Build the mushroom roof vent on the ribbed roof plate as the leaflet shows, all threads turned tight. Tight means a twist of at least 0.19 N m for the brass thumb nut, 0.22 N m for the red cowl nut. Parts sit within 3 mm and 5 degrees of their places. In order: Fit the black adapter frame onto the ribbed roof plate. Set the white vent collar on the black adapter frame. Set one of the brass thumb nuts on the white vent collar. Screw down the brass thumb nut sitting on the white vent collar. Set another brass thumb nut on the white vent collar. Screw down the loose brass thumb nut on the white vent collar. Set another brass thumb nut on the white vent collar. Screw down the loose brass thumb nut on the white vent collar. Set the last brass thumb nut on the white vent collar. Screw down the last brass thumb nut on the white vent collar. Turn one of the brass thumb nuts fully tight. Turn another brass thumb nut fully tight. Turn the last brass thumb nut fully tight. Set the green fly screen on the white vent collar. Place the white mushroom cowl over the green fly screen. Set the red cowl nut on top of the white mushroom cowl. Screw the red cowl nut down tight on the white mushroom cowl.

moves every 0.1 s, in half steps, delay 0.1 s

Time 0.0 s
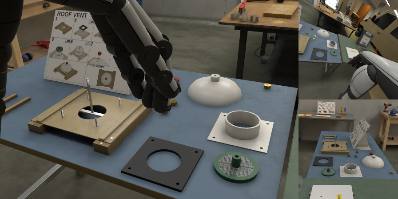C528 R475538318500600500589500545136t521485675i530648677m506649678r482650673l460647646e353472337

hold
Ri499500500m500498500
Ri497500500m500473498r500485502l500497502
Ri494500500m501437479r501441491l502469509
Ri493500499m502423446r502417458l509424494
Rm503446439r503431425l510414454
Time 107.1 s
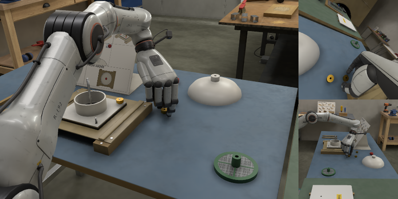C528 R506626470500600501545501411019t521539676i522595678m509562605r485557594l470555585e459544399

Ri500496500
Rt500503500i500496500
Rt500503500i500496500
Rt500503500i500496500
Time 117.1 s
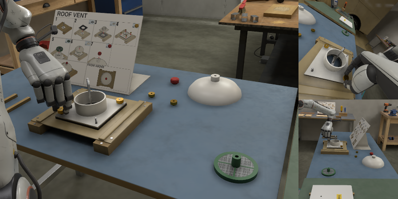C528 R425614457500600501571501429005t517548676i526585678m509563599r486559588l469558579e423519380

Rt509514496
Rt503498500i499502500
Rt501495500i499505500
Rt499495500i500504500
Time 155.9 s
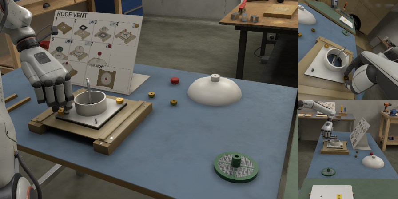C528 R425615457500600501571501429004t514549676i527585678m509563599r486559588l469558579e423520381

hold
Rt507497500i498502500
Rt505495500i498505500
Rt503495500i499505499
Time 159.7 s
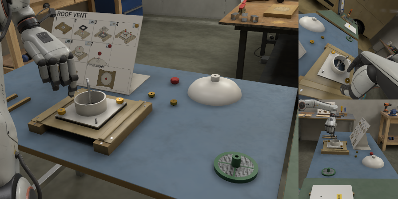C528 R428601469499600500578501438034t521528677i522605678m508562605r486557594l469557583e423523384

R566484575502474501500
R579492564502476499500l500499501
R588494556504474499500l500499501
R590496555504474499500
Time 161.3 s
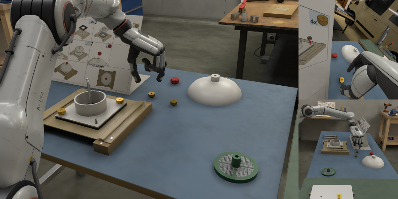C528 R495613502499600500600501505034t521528677i522605678m508562605r486557594l470555585e447533394

R505522495
hold
hold
hold
R501518496t500506500i500494500
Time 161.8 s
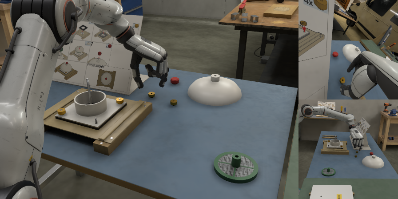C528 R496617501499600501600501507034t521528677i522605678m508562605r486557594l470555585e448532393

R501536496
R501542496t500506500i500494500
R501530498t500501500i500498500
R501516496501500498500t500504499i500495499m500500499r500501498l500500499
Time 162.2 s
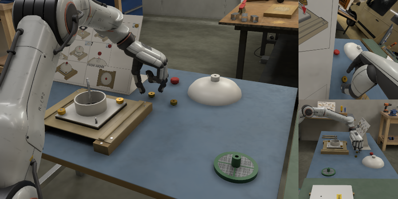C528 R497623501499600500600501507026t522534677i522600678m508562605r486557594l470555585e448533395

Rt500502500i499497500m500500501r500500499l501500500
Rt500503499i500496499m501500500
Rt500507499i500493499m500500496r500500497l501501497
R501498498t499504500i499495500m500500501r500500501l500500501
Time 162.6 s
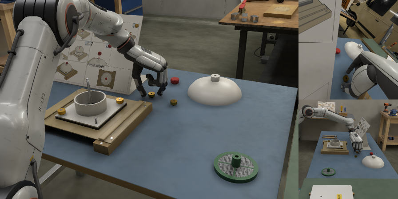C528 R497626501500600500600500507021t522537677i522596678m509562605r486557593l470555584e448534395

Rr500500501l500500501
Rt500501501i500497501
Rt500503500i500495500
Rt500504500i501494500
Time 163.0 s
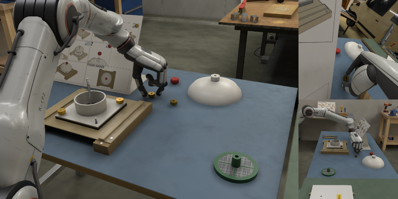C528 R497626501500600500600500507014t521541677i521591678m509561605r486557594l470555585e448534395

Rt500505500i501493500
Ri501494500
Rt500503499i500496498m500500499
Rt501508498i501493497m500500496r500501497l500501497
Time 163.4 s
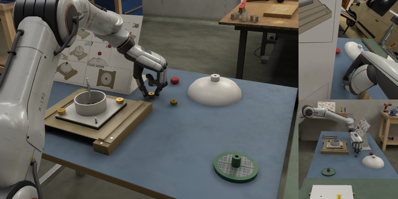C528 R497626501500600500600500507009t521544677i522586679m509562606r486557594l470555585e448534395

Rt502513496i502489496m500499495r500500496l501500496
Rm500500495r500500496l501501496
Rt502513497i502488497m500500495r500500496l501501496
Rm500500495r500500496
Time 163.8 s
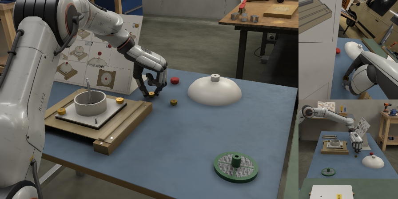C528 R497626501500600500600500507007t521545676i523585678m509561601r486557590l470556581e448534395

Rm500500496r500501496l500501497
Ri501488496m500500496r500501496l500501497
Rm500500496r499501496l500501497
R499494498m500500496r499501496l500501497
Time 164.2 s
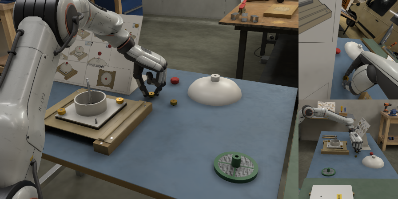C528 R497626501500600500600500507007t521545677i523584678m509562595r486558585l470558577e448534395

R489472495t502513496m500501496r499501497l500501497
R474448490
R446442485m500502498r500502498
R419454477
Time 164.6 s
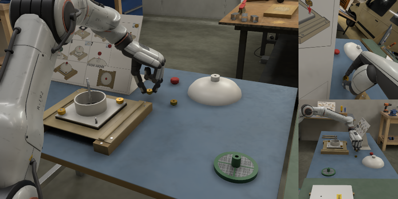C528 R494620500500600501600500507007t521545676i523584678m509563591r486559581l469559573e447531393

R404464473
R402470472499502502500
R402472472499502502500
R402472472
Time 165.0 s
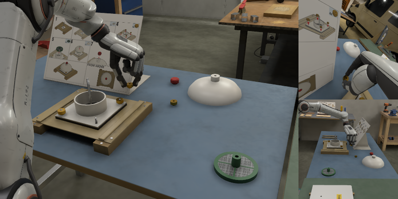C528 R472611494500600502600500506008t521545676i522584678m509564590r486560580l469559573e437522385

R402472472
R402474472
R408480474499502502500
R419486477
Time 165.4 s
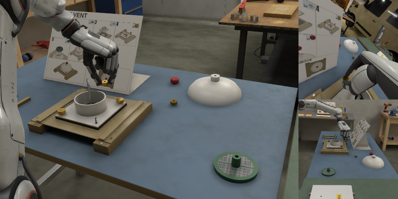C528 R454607489500600502600500506008t521545676i522584678m509564590r486560580l469559573e431519381

R447506483
R472520490
R491518495
R499504498
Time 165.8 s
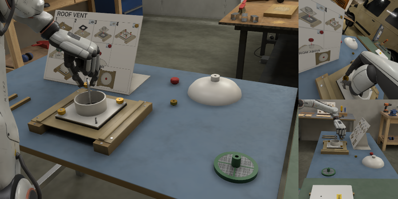C528 R442607486500600502600500505008t521545676i522584678m509564590r486560580l469559573e427518380

hold
R501498496
hold
R501500496
R501502496
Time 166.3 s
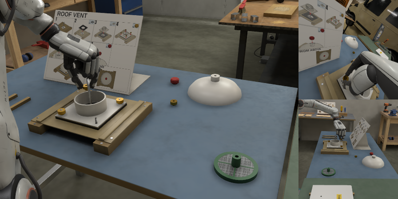C528 R441608486500600501600500505008t521545676i522584678m509564590r486560580l469559573e427518380

R501504498t503513497m500500499r499501499
R501506498
R501506498
R501506496
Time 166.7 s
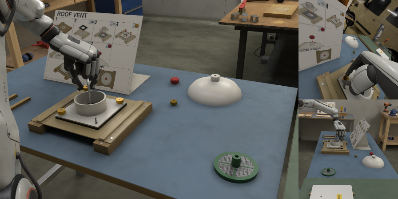C528 R441610486500600501600500505008t522545677i522584678m509564589r485561580l469559573e427518380

R501508496
R501508498
R501508498
R501506498
